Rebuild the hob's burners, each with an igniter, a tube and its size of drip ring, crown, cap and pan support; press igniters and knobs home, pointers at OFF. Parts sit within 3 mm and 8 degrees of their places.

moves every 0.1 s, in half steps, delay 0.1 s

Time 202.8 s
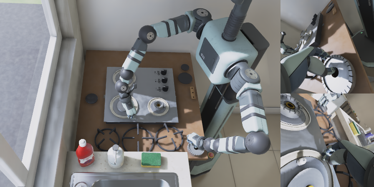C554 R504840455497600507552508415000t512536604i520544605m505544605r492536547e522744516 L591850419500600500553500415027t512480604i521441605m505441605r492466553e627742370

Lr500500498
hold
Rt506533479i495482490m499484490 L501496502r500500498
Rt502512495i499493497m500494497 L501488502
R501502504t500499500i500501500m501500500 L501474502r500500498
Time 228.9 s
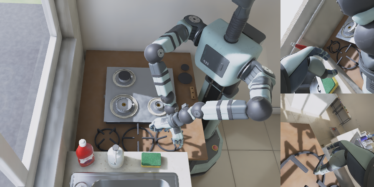C554 R564837417500600500536500407051t513496605i513582605m505537562r492534555e528734475 L538796411500600500599500485043t513489604i520433605m505433605r492466556e619710389

hold
R493504501500502500500
R486512502
R486520502
R493522501
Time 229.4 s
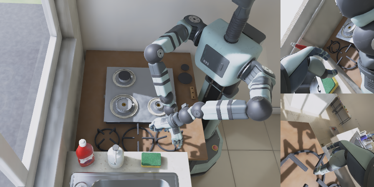C554 R563838416500600500535500406051t513496605i513582605m505537562r492534555e527735475 L538796411500600500599500485043t513489604i520433605m505433605r492466556e619710389

R498520501
R500518503 L503498503
R501510502
hold
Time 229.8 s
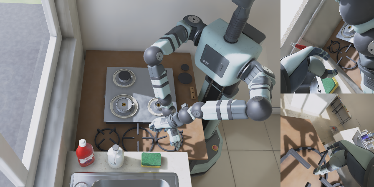C554 R562843416500600500535500406051t513496605i513582605m505537562r492534555e528739475 L538796411500600500599500485043t513489604i520433605m505433605r492466556e619710389

hold
R500498503
Ri500497500
Rt500503499i500494500
Ri500494500
Rt500503499i500494500
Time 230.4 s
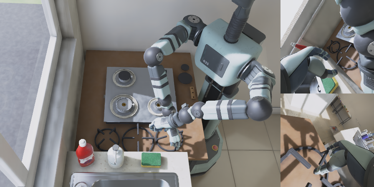C554 R562843416500600500535500406047t513498605i513578605m505537562r492534555e528739475 L538796411500600500599500485043t513489604i520433605m505433605r492466556e619710389

Rt500505500i500494500
Rt500507500i500494500
Ri500499500
Rt500505500
Ri500494500
